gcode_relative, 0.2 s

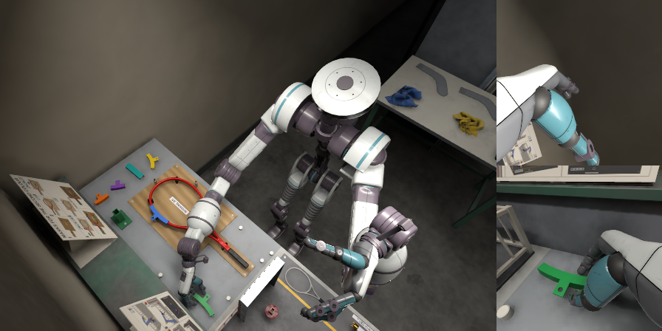R 836 -9 13, -6 55 -83, 99 10 0, 22, tips 22 29 154, 23 88 155, 8 55 92. L 714 324 905, 69 -71 16, -71 -63 31, 119, tips 21 14 152, 30 -130 154, 6 -130 154. Base. Camera 961 321 1596, -44 -35 -83, -68 73 5

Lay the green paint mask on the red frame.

T1 G91 G1 X0.2 Y-0.2 Z-0.4 A0.0 B0.0 C0.0 S11.9
T1 M100 (thumb) 0.2 7.1 -0.5
T1 M100 (index) 0.6 -6.4 0.1
